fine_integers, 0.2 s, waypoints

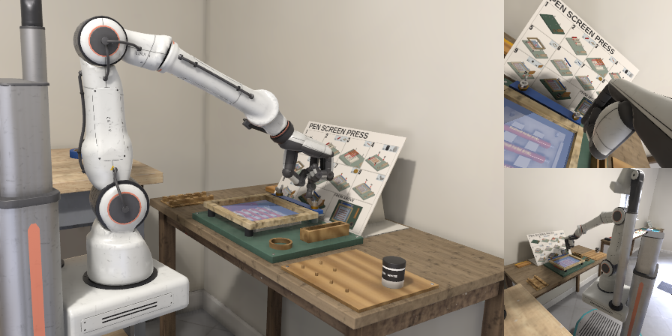R 571 -117 103, 14 -5 -99, 97 -21 15, 0, tips 30 63 114, 24 68 177, 9 62 105, -14 57 94, -32 55 85. Base. Camera -494 -1095 455, 64 74 -20, 76 -65 3
57075,-11652,10262,23431,18918,1259,0,2990,6254,11390,2446,6760,17665,922,6177,10513,-1397,5713,9431,-3164,5491,8451,0,0,0

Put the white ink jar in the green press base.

55487,-11529,11831,23379,19042,1339,0,2961,6239,11422,2392,6795,17677,924,6177,10505,-1406,5685,9401,-3164,5492,8442,-17,-5,7
